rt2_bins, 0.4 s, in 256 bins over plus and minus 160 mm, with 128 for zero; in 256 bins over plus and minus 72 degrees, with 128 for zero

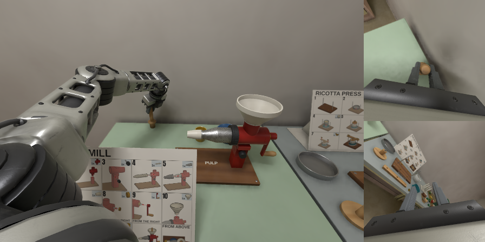R 374 -526 258, 94 33 -4, 12 -22 97, 41. L 496 636 111, 0 50 -87, 100 0 0, 22. Base. Head 42 34. Camera 106 59 497, 62 55 -56, 67 -74 0

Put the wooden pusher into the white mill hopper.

0 128 128 128 128 128 128 160 132 113 156 128 128 119 255 128 128 128 128 128
